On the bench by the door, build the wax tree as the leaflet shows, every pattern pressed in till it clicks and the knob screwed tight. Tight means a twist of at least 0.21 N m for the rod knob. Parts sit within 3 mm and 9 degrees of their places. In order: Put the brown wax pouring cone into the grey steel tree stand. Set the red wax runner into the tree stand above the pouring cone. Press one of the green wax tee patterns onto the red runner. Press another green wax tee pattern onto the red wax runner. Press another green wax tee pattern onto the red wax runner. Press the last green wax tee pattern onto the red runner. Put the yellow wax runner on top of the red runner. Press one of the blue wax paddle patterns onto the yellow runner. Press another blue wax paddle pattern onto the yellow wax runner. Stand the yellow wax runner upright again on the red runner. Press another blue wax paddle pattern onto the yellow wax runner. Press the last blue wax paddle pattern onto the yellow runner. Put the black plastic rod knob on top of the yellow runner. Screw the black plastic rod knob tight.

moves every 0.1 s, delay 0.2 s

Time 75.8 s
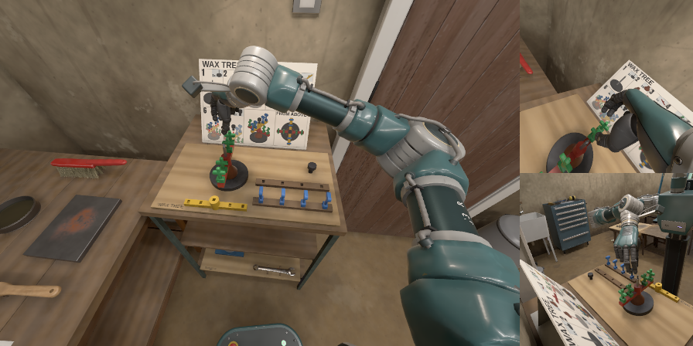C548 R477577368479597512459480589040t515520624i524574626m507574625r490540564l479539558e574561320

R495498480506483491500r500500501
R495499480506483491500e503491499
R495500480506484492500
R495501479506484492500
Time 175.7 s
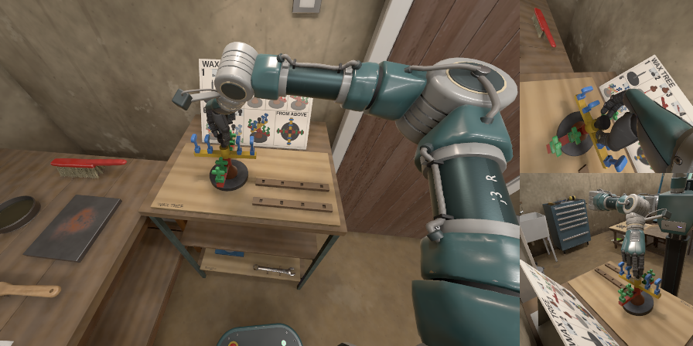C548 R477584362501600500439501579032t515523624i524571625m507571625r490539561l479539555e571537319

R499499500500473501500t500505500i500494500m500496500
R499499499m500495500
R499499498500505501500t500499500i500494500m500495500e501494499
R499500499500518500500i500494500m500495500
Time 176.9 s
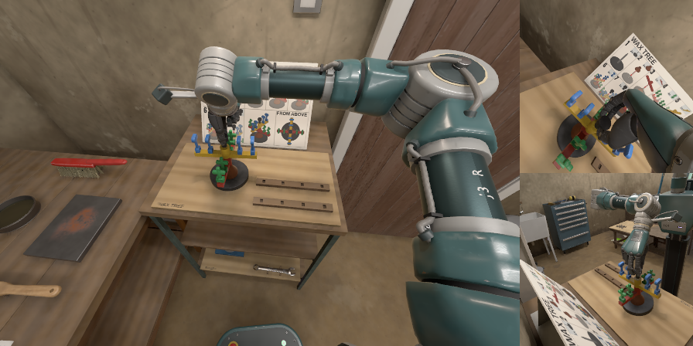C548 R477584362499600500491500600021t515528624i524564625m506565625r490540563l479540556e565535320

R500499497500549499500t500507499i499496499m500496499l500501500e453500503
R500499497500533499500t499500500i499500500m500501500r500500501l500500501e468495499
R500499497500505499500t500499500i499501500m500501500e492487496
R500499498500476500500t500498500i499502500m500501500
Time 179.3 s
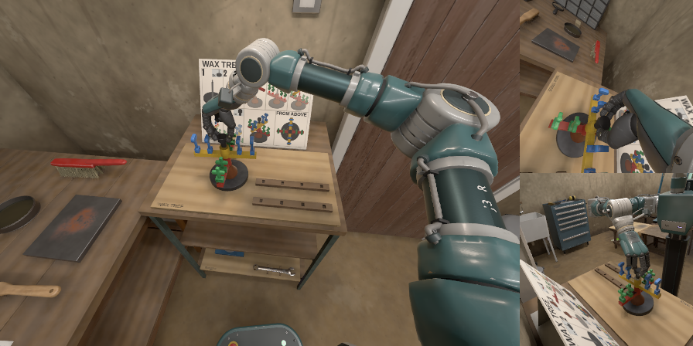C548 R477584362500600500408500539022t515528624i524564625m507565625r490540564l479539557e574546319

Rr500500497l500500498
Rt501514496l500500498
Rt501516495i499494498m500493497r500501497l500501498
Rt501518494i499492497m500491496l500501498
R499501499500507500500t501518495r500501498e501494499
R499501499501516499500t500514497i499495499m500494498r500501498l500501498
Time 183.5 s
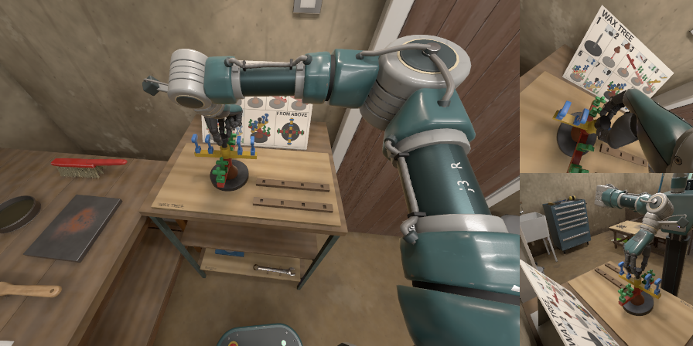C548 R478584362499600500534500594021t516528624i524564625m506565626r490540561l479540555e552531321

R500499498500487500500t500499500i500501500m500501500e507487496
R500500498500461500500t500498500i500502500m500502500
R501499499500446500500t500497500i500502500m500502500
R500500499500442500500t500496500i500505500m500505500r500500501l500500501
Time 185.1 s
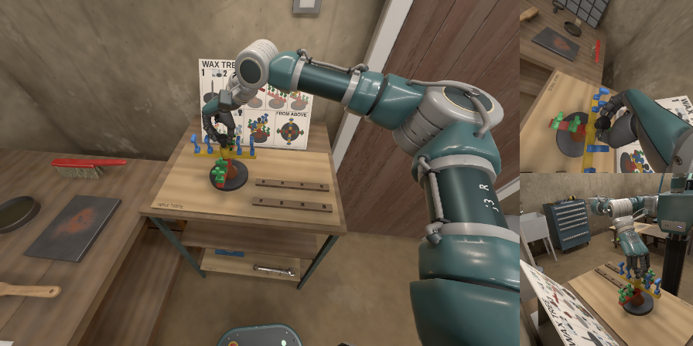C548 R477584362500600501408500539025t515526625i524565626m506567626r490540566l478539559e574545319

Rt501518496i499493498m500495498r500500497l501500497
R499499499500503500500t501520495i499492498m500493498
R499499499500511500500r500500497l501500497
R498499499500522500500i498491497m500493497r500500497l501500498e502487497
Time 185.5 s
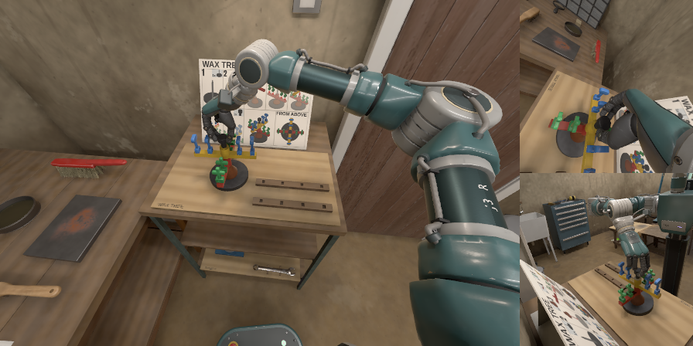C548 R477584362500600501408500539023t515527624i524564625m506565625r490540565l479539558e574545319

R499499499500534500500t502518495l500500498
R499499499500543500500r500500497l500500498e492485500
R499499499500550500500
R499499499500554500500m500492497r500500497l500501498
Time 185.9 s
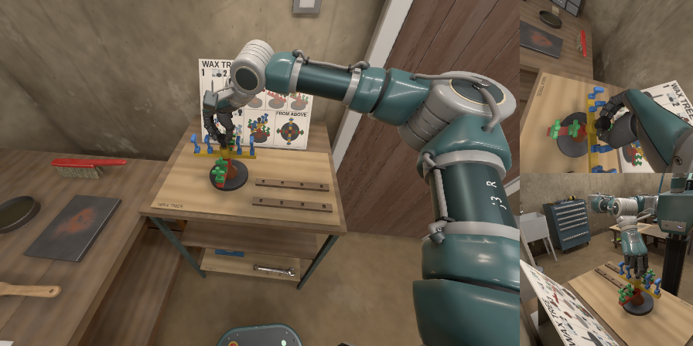C548 R477584362500600500422500563022t515528624i524564625m506565625r491540561l479539555e574540318

R499499499501557500500
R500499499501558500500
R500499498500559500500r499501499l500501499e447487505
R500499498499559499500t502516496i499492498m499493498
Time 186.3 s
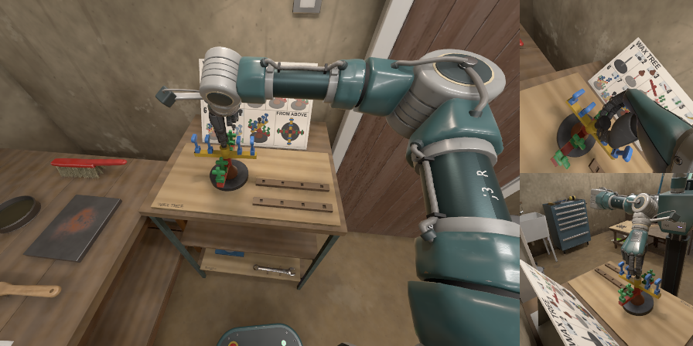C548 R477584362500600500483500599022t515528624i524564625m506566625r491540558l479540553e564534320

R499498498500548499500t501507498i499496499m500497499r500500499e453495501
R500498498500532499500t499500500i499500500m501500500r501499501l500499501e468496499
R500499498500502500500t500499500i500501500m500501500e496491497
R500499498500473500500t500498500i500501500m500501500
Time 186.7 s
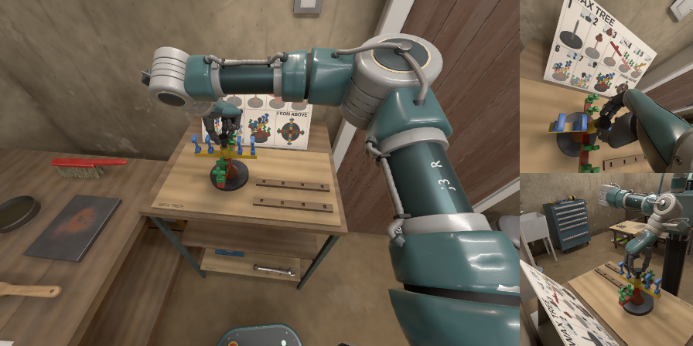C548 R478584362500600500557500582022t515528624i524565626m506566625r490540557l478541552e545531321

R501499498500452500500t500498500i500501500m500502500
R500500499500444500500t500496500i500503500m500504500e551506497
R499500500500441500500i500505500r499500503l500500502
R498500499500440500500m500501500
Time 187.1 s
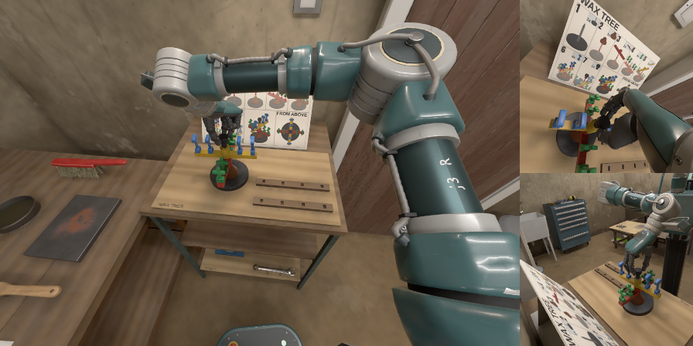C548 R478584362500600500536500593027t515526625i524567626m506568626r491539558l478540553e550529321

R499500499500443501500i500502500r499500503l501499505e542520495
R499500499500447501500r500500502
R498499499500450501500r500500502l500500504
R498500499500453501500r500500502l500500502
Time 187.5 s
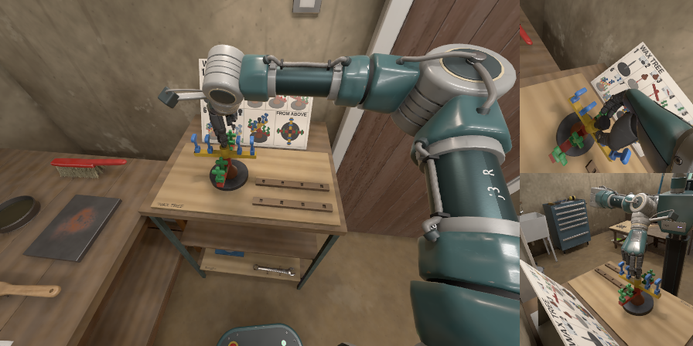C548 R477584362501600500457500590033t515523625i524572626m507571626r490539561l478539555e568534319

R498500499500461501500t500505500i500493500m500495500r500501503
R499500499500476501500t500506500m500494500
R499500499500492501500i500492500m500494500
R499500499500508500500t500500499i499492499m500494499r500500501e502494498
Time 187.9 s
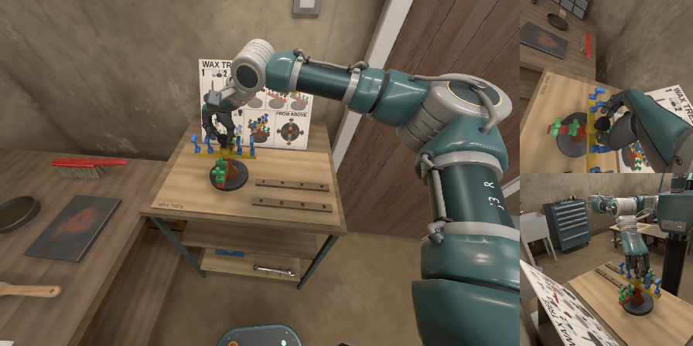C548 R477584362501600500412500548031t515524625i524570626m507569626r490540564l479539559e574543319

R499500499500522500500i499492499m500499499
R500500499500535500500t500507499i499496499m500497499
R501500499500543500500t501515497i499496498m499494498r500500498l500501498e493487500
R501500499500549499500t502520496i499494498m499491497r500500497l501500497
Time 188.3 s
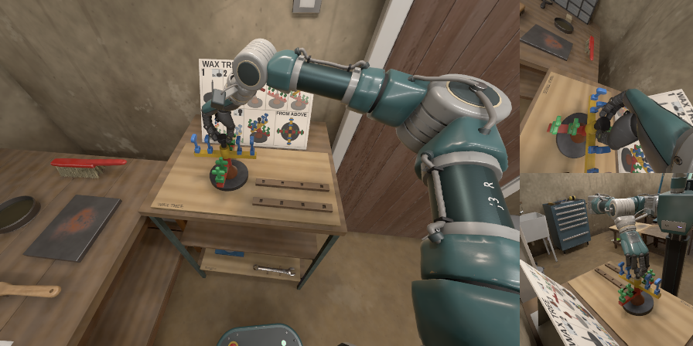C548 R477584362500600500414500552024t515524624i524562626m507565626r490540566l479539559e574542318

R500500500500554500500t502518495i498491497m499489496r500500497l501501497
R500500499501557500500i498490496r500500497l501501498
R500500499501559500500r500500497l500500498
R500499498500560499500t500516495r500500497l500500498e445486505
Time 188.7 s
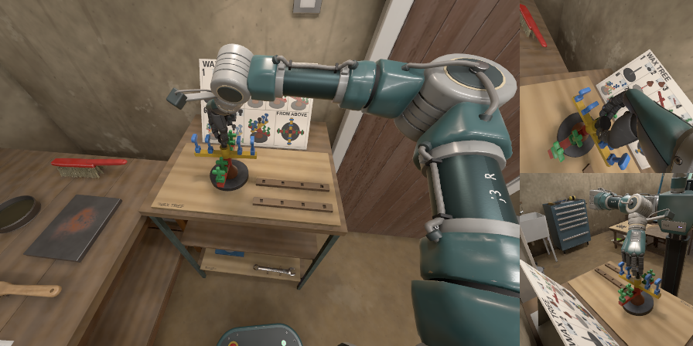C548 R477584362500600500464500593021t516528624i524563626m506565626r490540563l479539557e568535319

R500499498499559499500t500515495i498491497m500490496
R500499497500548499500t500507498i499496499m500496498r500501500e454496501
R500499497500531499500t500500501i500501500m500501500r500500502l500500501
R501499497500502500500t500499500i500501500m500501500
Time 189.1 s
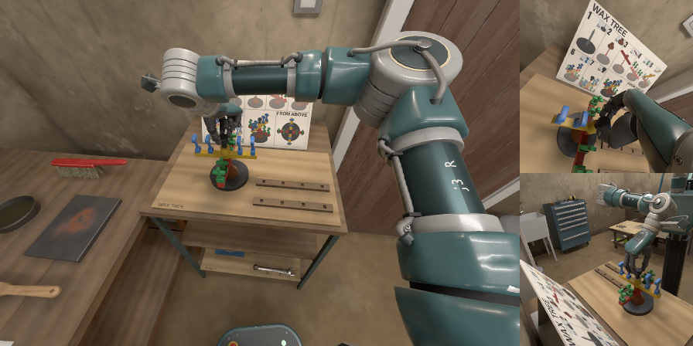C548 R478584362500600500543500590021t516528624i524563625m506565626r490540560l479540554e549531321

R501499498500473500500t500498500i500501500m500501500r500500501
R501500498500452500500i500501500m500502500e544499498
R500500499500443500500t500496500i500503500m500504500
R499500499499440500500t499496500i499506500m500504500r500500502l500500502
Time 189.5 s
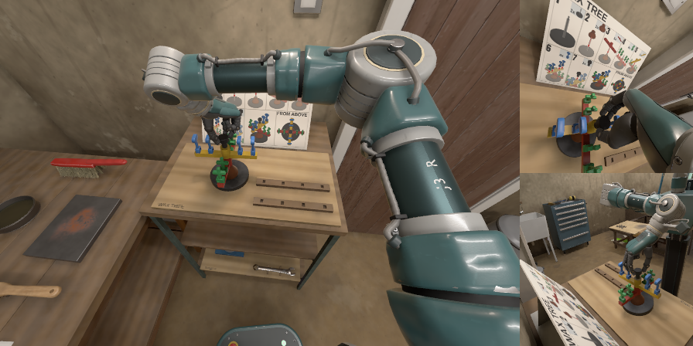C548 R478584362500600501552499585025t516526625i525566626m506567626r491540562l479540555e546531321

R498500499499440500500t499498500e549516494
R498499499500442501500i499502500
R498499499501446501500r500500502l500500502
R498499499501450501500
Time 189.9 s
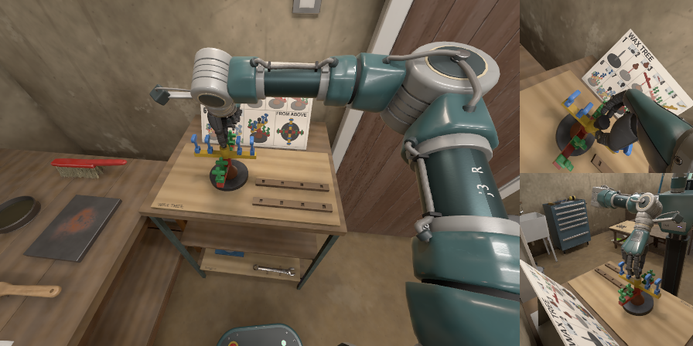C548 R477584362501600500476501597034t516522625i524571626m506571626r491540563l478540557e565534320

R498499499500453501500r500500502
R498499499500461502500t500505500i500494500m500494500l501499501e504519502
R499499499500476502500
R499499499500489501500t500505500i500493500m500493500
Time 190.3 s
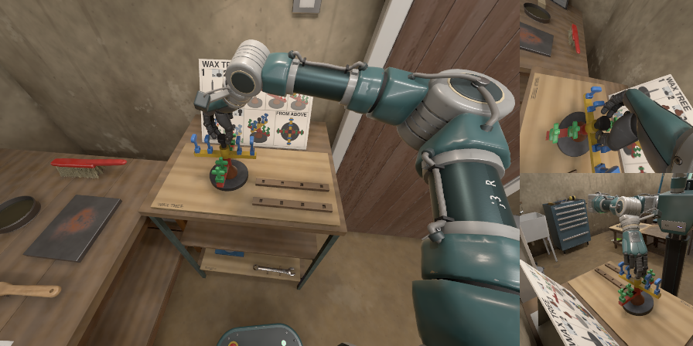C548 R477584362501600501419501558034t515523625i523571626m506571626r491540565l478540559e573542319

Rt500500499i500493499m500493499
Ri500493499m500498499
Rt500508498i500497499m500497498
Rt500516497i499496499m500495498r499500498l500500498
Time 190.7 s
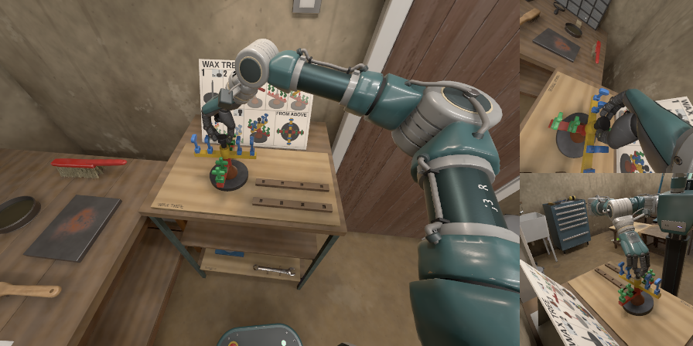C548 R477584362500600501408500539024t516525625i524564626m506565626r491540566l479539559e573545319

Rt501517497m500494498r500500497
Rt500514497i499495498l501500497
R499500499500503500500i499494498r500500497
R500500499500511500500r500500497l501501497
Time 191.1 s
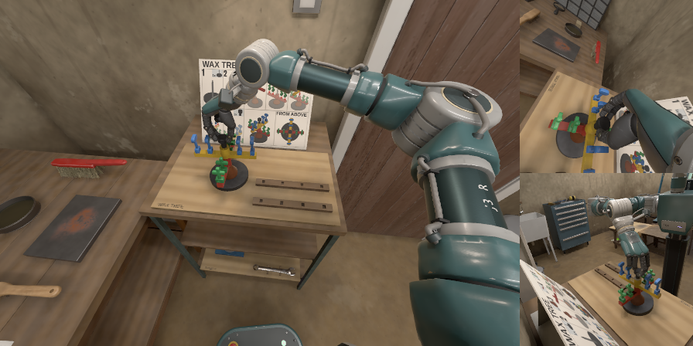C548 R477584362500600500408500539022t516527624i524563626m506564626r490540564l479539558e574545319

R501500499500522499500
R501500499500534499500t501514496m500493497r500500497l500500498
R500500499500543499500t502515496i499492498m499491497l500500498
R500500499501550500500t502517495i498491497m499490496r500501497l500500498
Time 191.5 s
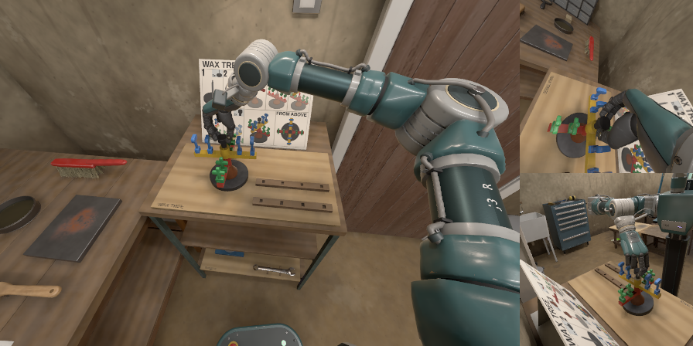C548 R477584362500600500414500552022t515527624i524563626m506565626r491540561l480540555e574543319

R500500499501554500500l500501498
R501500498500557500500r499501498
R501500498500559500500r499501499
R500500498500560499500e446490506
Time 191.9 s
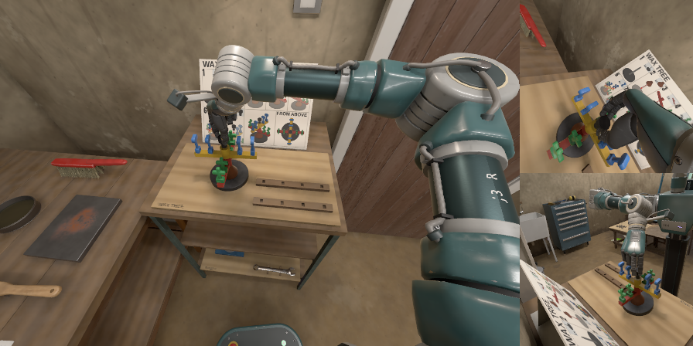C548 R477584362500600501464499593021t516528624i524564626m506565626r491540558l479540552e568535319

R500499498499560499500t499514496i499491497m500491497l500501500
R500499497500549499500t499507499i500496499m500496499
R501499497500532499500t499500500i500501500m500501500l500499500e469497499
R501499497500502500500t500499500l500499500e495487496
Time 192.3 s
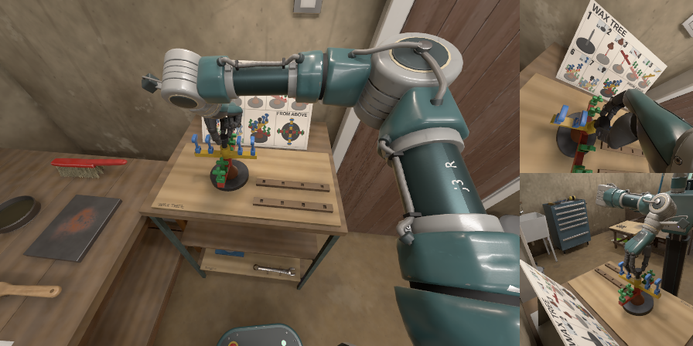C548 R478584362500600500543500590021t517528624i524564626m506565626r490541557l479541552e549531321

R501499498500472500500t500499500i499502500m500502500
R501500499499451500500t500498500i499502500m500502500
R500500499499443500500t500496500i500503500m500504500
R499500499500441500500t499496500i500505500m500504500r500498503l501499504
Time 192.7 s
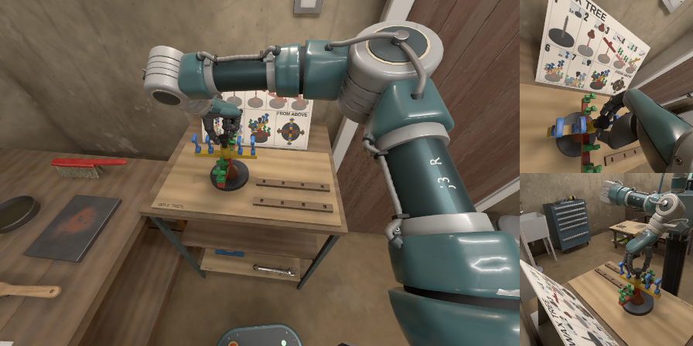C548 R478584362500600501553499585025t517526625i524567626m506566626r490541557l478540552e546528320

R498500499501440501500t499498500i500503500r500499506l501499503
R498500499500443501500l501499506e542520494
R498499499500446501500t499500500r500500503
R498499499500450501500r500500502
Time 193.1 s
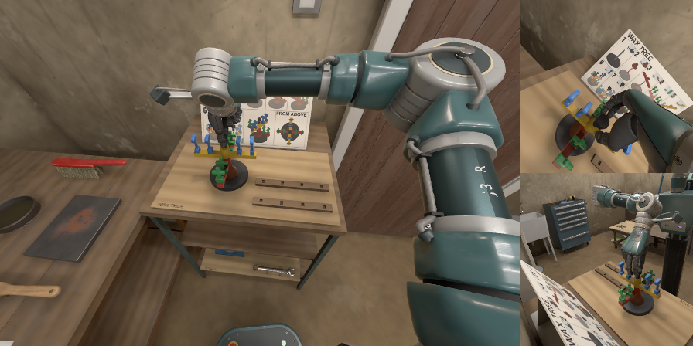C548 R478584362501600500476500597034t516523625i524571626m506571626r490540560l479539554e565533319

R498499499501453501500i500499500r500500502l500500502
R498499499501461501500t500505500i500493500m500494500r500500503
R499499499500476501500
R499499499500492501500t500505500i500493499m500494499
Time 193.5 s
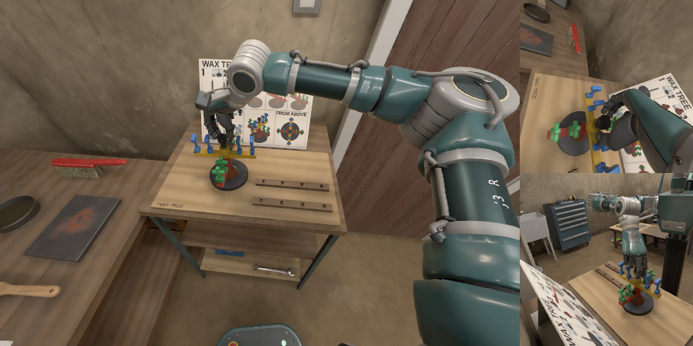C548 R477584362501600500419501559034t515522625i524571626m506571626r490540564l479539558e574541318

R499499499500508501500t499505500i500497499m500498499e503494498
R499499499500521500500t500503499i500496499m500497499
R500500499500534500500t501510497i499494498m500494498r500501498l500500499
R499500499500543500500t502515496i499491498m500491497r500500497l501500497e492485500
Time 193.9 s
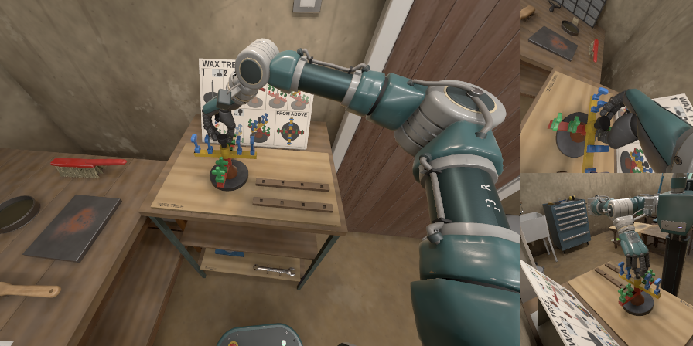C548 R477584362500600501410500545024t515526625i524565626m506566626r490540566l479539559e574544318

R500500498500550500500t503517495i498490497m500491496r500500497
R500500498500554500500r500500497l501501497
R500499498500557499500r500500497l501500497
R500499498500559499500r500500497l500500498e451483506
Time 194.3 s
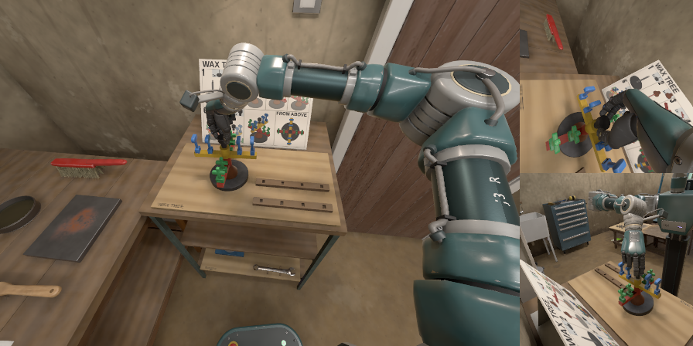C548 R478584362500600500447500585022t515528624i524565626m506565625r490540563l479539557e571537318

R499499499500560499500r500500497l500500498
R500499498500559499500t501514496m500493498
R500499498500548499500t500507498i499496499m500497499r500500499e455499502
R500499498500532499500t499500500i500501500m500501500r500500502l500500501e469495499
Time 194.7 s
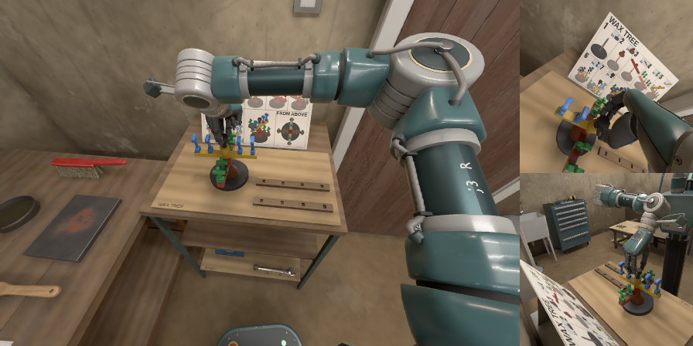C548 R478584362500600500524500597022t516528624i524565626m506565625r490540560l479539554e554531321

R500499498500502500500t500499500m500501500r500500502e494487496
R500499498500473500500t500499500i500502500m500502500e523492497
R501499499500452500500t501498500i500502500m500502500
R500500499500443500500t500496500i500503500m500504500l501500500
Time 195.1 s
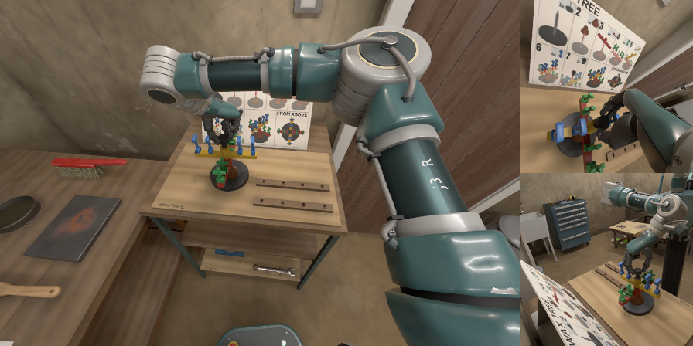C548 R478584362500600500563500577025t515527624i524566626m506566625r490540560l479539554e543529320

R499500500500441500500t500497500i500503500
R498500499500440500500r500500502l500500502e549518495
R498500499500443501500r500500503l500499502
R499500499500447501500r500501503l500499502
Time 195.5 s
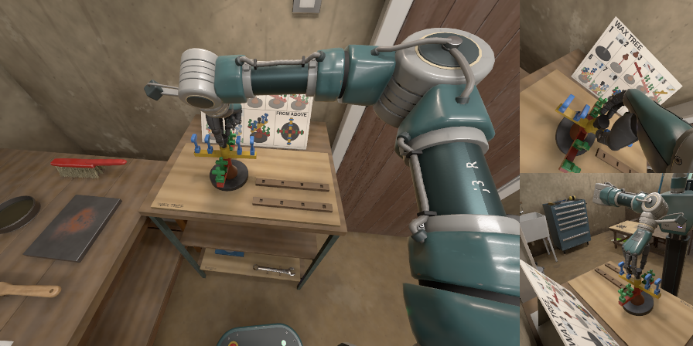C548 R478584362501600500496500600031t515524624i524570626m506570625r490540561l479540555e560531320

R499499499500450501500r500500502l500500502
R498499499500453501500r500500502l500500502
R498499499500461501500t500504500i499494500m500495500r500500502l500500502e504519502
R499499499500476501500t500505500i499493500
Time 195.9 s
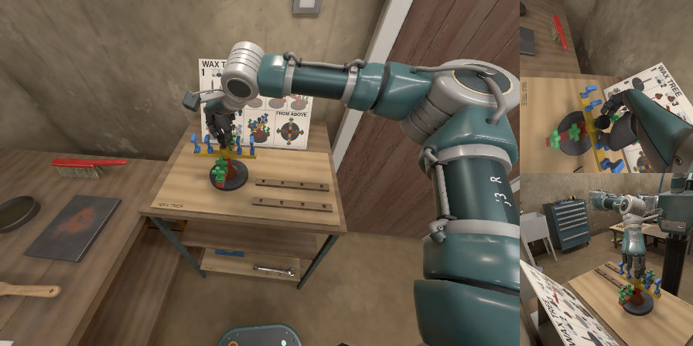C548 R478584362501600500429501571033t515523624i524571626m506571625r490540564l479539557e573539318

R499499499501489501500i500493500m500495500
Rt499504500i500493500
Rt500504499i500496499m500497499
Rt500511497i499494497m500495497r500500497l501501498
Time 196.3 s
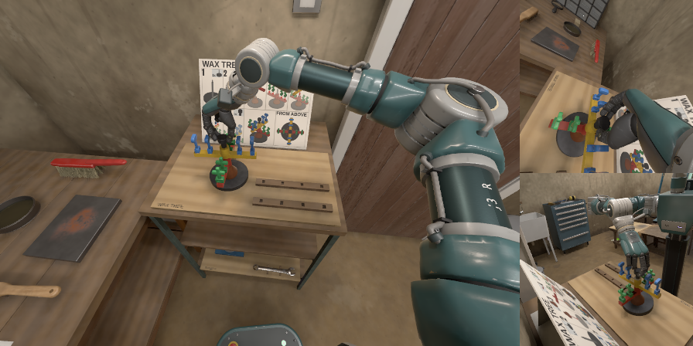C548 R477584362500600501408500539025t516526624i524566626m506567626r490540566l478539559e574544319

Rt501517495i498491497m499492497
Ri498491497r500500497l501501497
R499500499500507500500t501516495i498490497m500492497r500500497
R499500499500516500500l500500498
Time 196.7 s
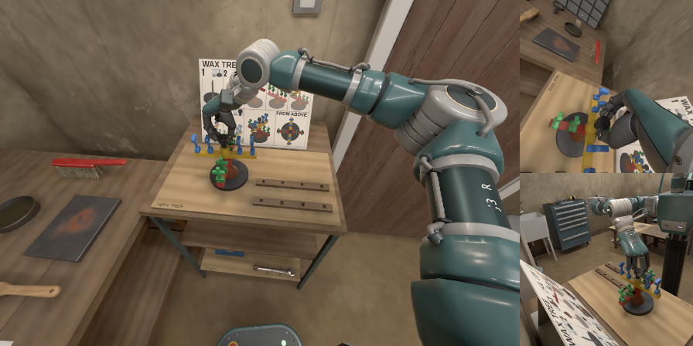C548 R477584362500600501408499539022t515528624i524564625m506566625r490540564l479539558e574544319

R499500499500529500500m500492497r500500497l500500498
R499500499500539500500
R500500499500546500500r499500497l500501498e487487502
R500500499500552500500
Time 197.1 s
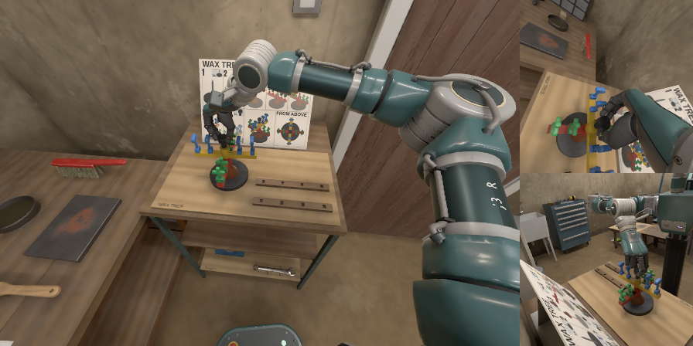C548 R477584362500600501418499557021t515528624i524564625m506565625r491540561l479540555e575541318

R500500499500556500500t502516496r500501498l500501498
R500499499500558500500
R500499498499559500500e449482505
R500499498500559500500r500501499l500501499
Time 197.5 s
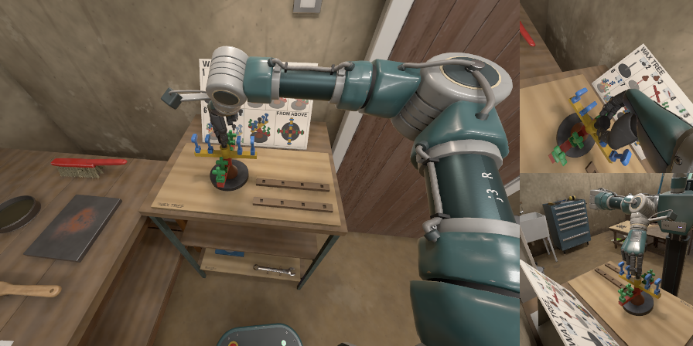C548 R478584362500600501473499596021t515529624i524564626m506566625r490540558l478541553e566535320

R500499498500555499500t501511497i499494498m500495498e448493502
R500499497500540499500t500502500i500498500m500499500l500499500
Rt500499500i500501500m500501500r500499501l500499501
R501500498500487500500t500498500i500501500m500501500
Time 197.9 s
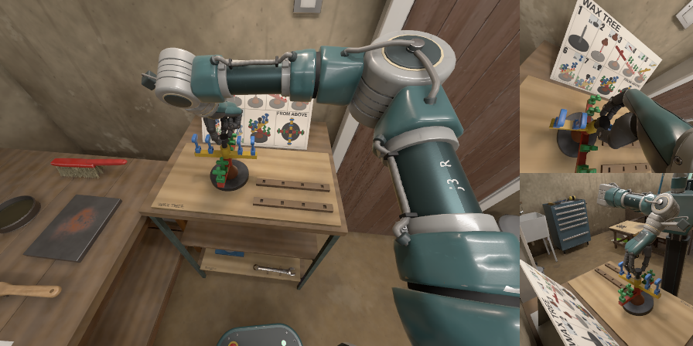C548 R478584362499600501550500586022t516528624i524564626m506565625r490542557l478542551e547530321

R501500498500461500500t500498500i499501500m500502500e533499499
R501500499500446500500t500497500i499502500m500502500
R500499499500442500500t500497500i500503500m500503500e552506495
R498500499500441500500i500503499
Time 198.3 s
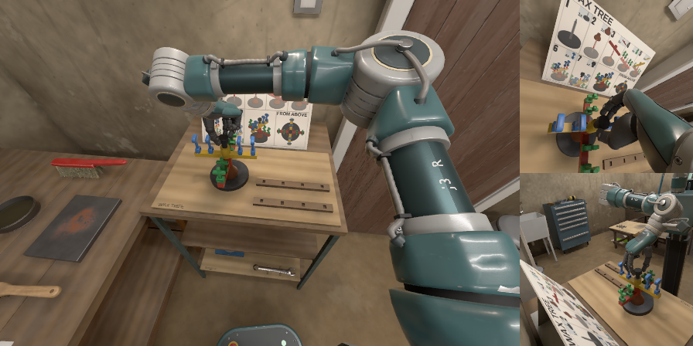C548 R478584362500600500544500590026t516526624i524567626m506567625r491541558l478541552e549530321

R498499499500441500500
R498500499500444501500r500500502l501499502e536521495
R499499500500448501500r500500504l501498503
R498499499501452501500l501499505
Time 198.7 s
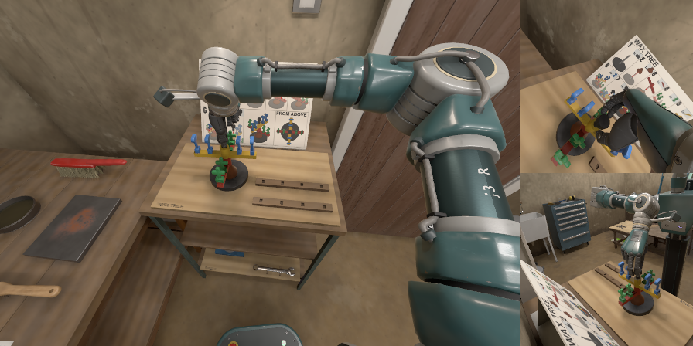C548 R478584362501600500467501594032t515524624i524570625m506570625r491541558l478541552e567534319

R498499499501456501500t500502500i500499500m500498500r499500506l500499506
R499500499500469502500t500505500i500496500m500495500l500500504
R499499500500484501500m500495500
R499499499500501500500t499504500i500496500m500495500r500500501
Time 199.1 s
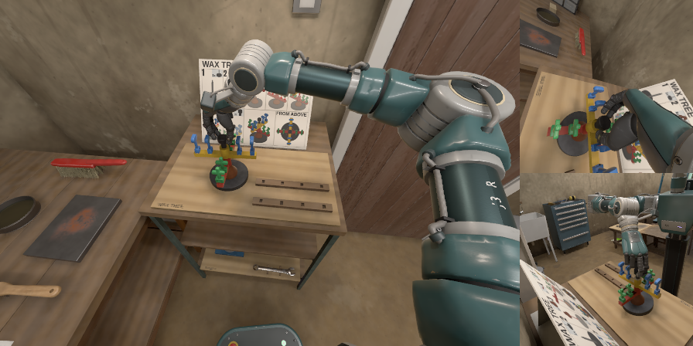C548 R477584362501600501415500553032t515524624i524571625m506570625r490540563l479539557e574543319

R499499499500514500500t499499500i500496500m500500499e501490498
R499500499500528500500i500496500
R500500498500539500500i500498500e495484499
R499500498500547500500t501507498i499498499m500496499
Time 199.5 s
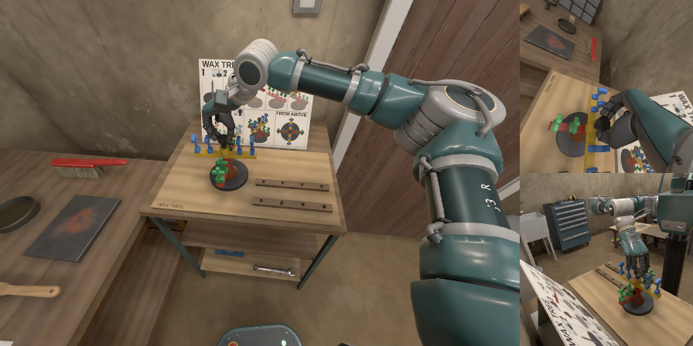C548 R477584362500600500412500548025t515526625i524566625m506566626r490540566l479539560e574543319

R500500499500552500500t501514497i499495498m500492498r500500497l500500498
R500500500500555500500t502518495i498492497m500489497l501500497
R500499499500558500500r500500497
R500499499500559500500r500500497l501501497e449486506
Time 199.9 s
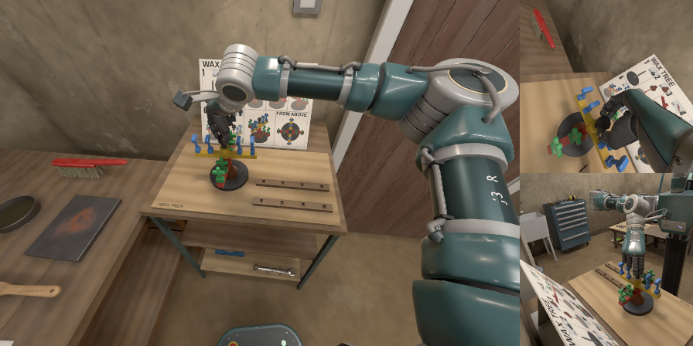C548 R477584362500600500455500589023t515528624i524565625m506567625r490540565l478539559e570537319

R500499499500559499500t500515496i499492498m499491497
R500499498500554499500t500510497i499495499m499494498l500500499
R500499497500540499500t500503500i500499500m500499500r500500501l500499501e461499501
Rt500499500i500501500m501501500r500500502e480490497
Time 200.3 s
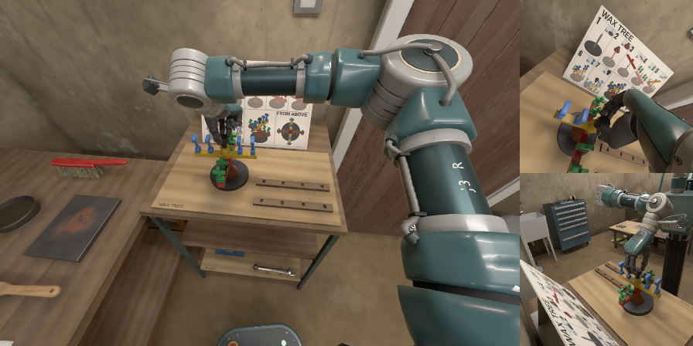C548 R478584362499600500533500594022t516529624i524565625m507566625r490540561l479540555e552531321

R501499498500487499500t500499500i500502500m501502500e507487496
R501500498500461500500t500498500i500502500m500502500l500500501
R501500499500446500500t500498500i500502500m500502500
R500500500500442501500t500498500m500502500
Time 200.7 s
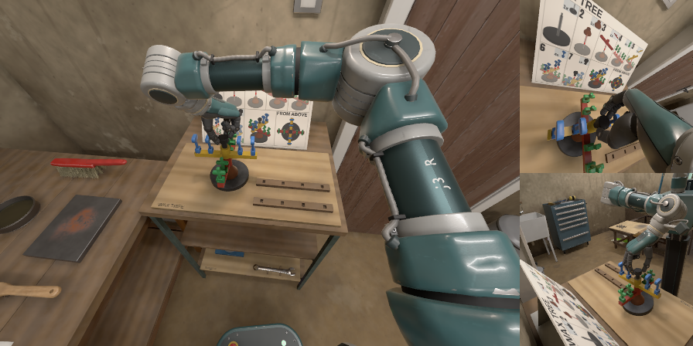C548 R478584362500600500559500581025t516527624i524567625m507568625r490540562l479539556e544528320

R499500500500440501500
R498499499500441501500t499498500r500500501l501500501
R498499498501445500500t499498500i500501500r500500502l501500502e536520495
R498499499501448501500r500500502
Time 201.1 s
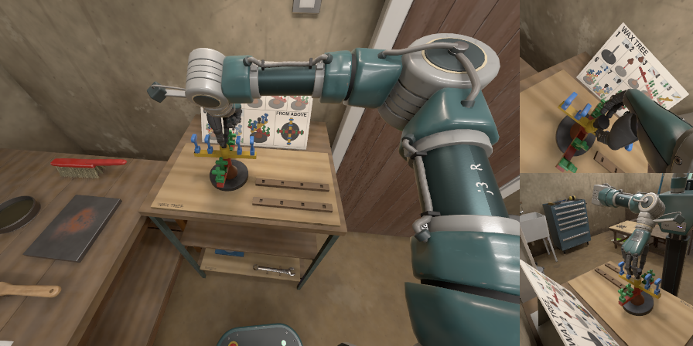C548 R478584362500600500486500599029t516525624i524569625m507570625r490540563l478539557e563532320

R498499499501452501500m499501500r500500502
R499500500500456501500t499501500i500498500m499498500l500500501
R499499499500468501500t499505500i500495500m500495500r500500501
R499499499500483501500
